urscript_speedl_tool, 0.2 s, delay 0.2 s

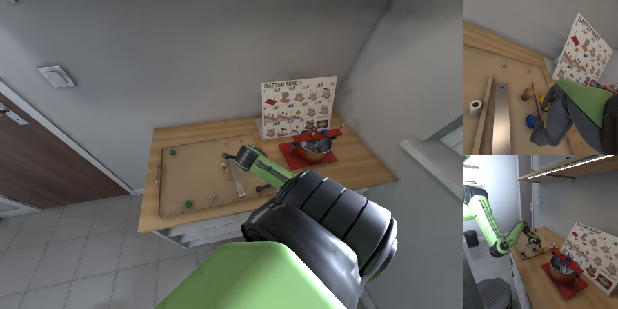R 76 616 412, 0 100 0, 38 0 92, 16, tips 17 25 106, 17 69 108, 6 44 74, -10 40 66. Base. Head -41 53. Camera 667, 0 80 61, 100 0 0

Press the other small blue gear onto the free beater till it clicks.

speedl(in_tool([-0.007, 0.004, 0.062, -0.01, -0.01, -0.24]), a=5)
rq_move(212)
set_thumb([0.000, 0.000, 0.000])
set_index([0.000, 0.000, 0.000])
set_middle([0.000, 0.000, 0.000])
set_ring([0.000, 0.000, 0.000])
set_base([0.000, 0.000, 0.00])
set_head([0.00, 0.00])
